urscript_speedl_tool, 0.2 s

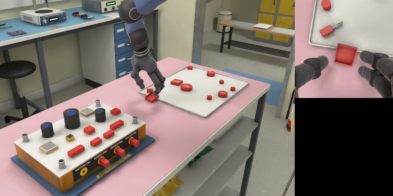R 8 547 1150, 17 95 26, 82 1 -57, 55, tips 0 -39 177, 15 38 178, -15 38 178. Base. Camera 616, 0 46 89, 100 0 0

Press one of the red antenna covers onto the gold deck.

speedl(in_tool([0.009, 0.001, 0.044, -0.13, -0.05, 0.57]), a=5)
rq_move(159)
set_thumb([0.000, 0.000, 0.000])
set_index([0.000, 0.000, 0.000])
set_middle([0.000, 0.000, 0.000])
set_base([0.000, 0.000, 0.00])
